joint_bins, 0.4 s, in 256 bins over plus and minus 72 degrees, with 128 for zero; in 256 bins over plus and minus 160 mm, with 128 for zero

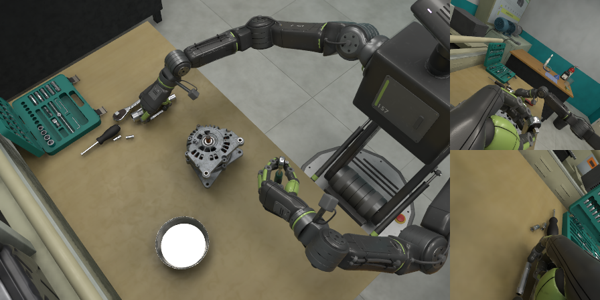R joints 31 62 -20 70 62 -56 -12, 530 -575 753, 1 -14 -99, 100 1 1, 36, tips 15 11 112, 15 82 113, 6 43 74, -10 40 66, -21 39 60. L joints 78 10 -39 62 115 -81 26, 492 -68 1103, -72 -60 -35, -64 77 -1, 7, tips 14 -35 124, 24 -58 125, 5 -57 125, -10 -43 56, -22 -42 51. Torso joints 297. Camera 855 181 1968, -30 -37 -88, -76 65 -1

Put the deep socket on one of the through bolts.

127 128 128 128 127 129 129 86 128 131 126 129 126 126 128 128 128 128 128 128 128 128 128 128 128 128 128 128 128 128 0 128 128 128 128 128 128 128 128 128 128 128 128 128 128 128 128
